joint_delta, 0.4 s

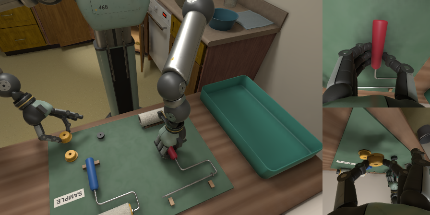R joints -22 79 4 122 -44 -4 -25, 456 -322 72, 42 44 -80, -72 70 1, 29, tips 0 -25 144, 23 84 142, 0 21 146, -23 85 142. L joints 90 -2 -120 50 -67 21 59, 634 36 31, -3 -1 -100, -6 100 -1, 21, tips 0 22 144, 23 -17 146, 0 -17 146, -23 -17 146. Torso joints 784. Base. Camera 964 -154 677, -62 27 -74, 37 93 3

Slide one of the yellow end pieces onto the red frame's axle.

R746466367536376492561485t500521493i500494502m500471487r500500499 L516507509518488501502486t500468484i500517493m500517493r500517493
